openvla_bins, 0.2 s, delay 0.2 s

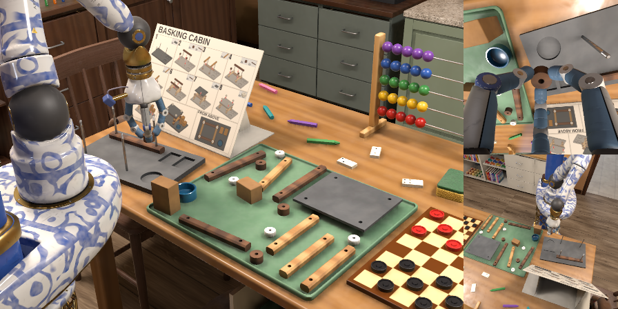R -203 -52 1541, 6 88 47, -16 -45 88, 22, tips 0 -18 146, 16 10 147, -17 10 146. Base. Camera 840, -4 -87 -48

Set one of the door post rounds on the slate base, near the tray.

106 118 138 128 127 127 13 128 128 128 128 128 128 128 128 128 128 128 128
